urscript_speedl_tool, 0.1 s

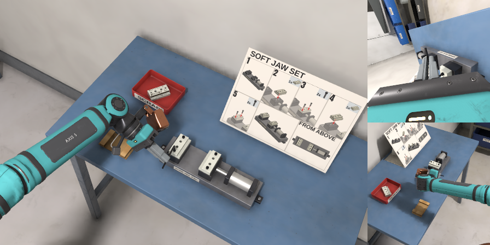R -3 1110 612, 74 51 -44, -45 86 23, 4. Camera 1240, 4 83 56, 100 -5 0

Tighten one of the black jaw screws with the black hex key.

speedl(in_tool([-0.003, 0.017, -0.029, -0.02, 0.46, 0.28]), a=5)
rq_move(255)
